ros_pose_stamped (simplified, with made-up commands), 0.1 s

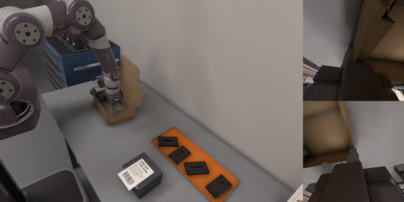R 438 -107 93, 0 0 -100, -8 -100 0, 0. L 460 130 24, -36 2 -93, -6 -100 0, 14. Base. Camera 144 -751 683, 52 62 -59, 81 -58 9
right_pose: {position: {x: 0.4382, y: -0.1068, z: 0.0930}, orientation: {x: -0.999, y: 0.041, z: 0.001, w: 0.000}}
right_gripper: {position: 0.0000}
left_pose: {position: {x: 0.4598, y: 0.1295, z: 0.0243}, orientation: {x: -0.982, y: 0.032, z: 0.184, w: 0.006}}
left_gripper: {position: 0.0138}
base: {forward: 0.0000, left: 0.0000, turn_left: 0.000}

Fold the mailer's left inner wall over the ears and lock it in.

right_pose: {position: {x: 0.4373, y: -0.1069, z: 0.0895}, orientation: {x: -0.999, y: 0.042, z: 0.002, w: 0.001}}
left_pose: {position: {x: 0.4536, y: 0.1284, z: 0.0186}, orientation: {x: -0.978, y: 0.031, z: 0.207, w: 0.003}}
left_gripper: {position: 0.0087}
base: {forward: 0.0000, left: -0.0001, turn_left: 0.000}
